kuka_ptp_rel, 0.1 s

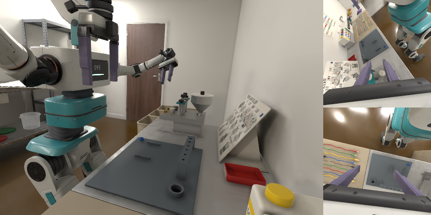R joints 143 55 -105 112 129 -107 58, 330 -252 347, 0 0 -100, 0 100 0, 128. L joints 73 79 -45 89 -49 100 -94, 407 340 309, 7 -72 -69, -87 30 -39, 43. Torso joints 353. Base. Camera 618 -711 394, -21 95 -24, 97 22 6

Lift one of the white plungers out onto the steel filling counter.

R: PTP_REL {A1 -0.16, A2 0.15, A3 -0.11, A4 0.30, A5 -0.18, A6 0.25, A7 0.04}
L: PTP_REL {A1 3.35, A2 -3.57, A3 -4.11, A4 -1.80, A5 -1.34, A6 0.46, A7 2.54}
SET_torso({t1 2.1})
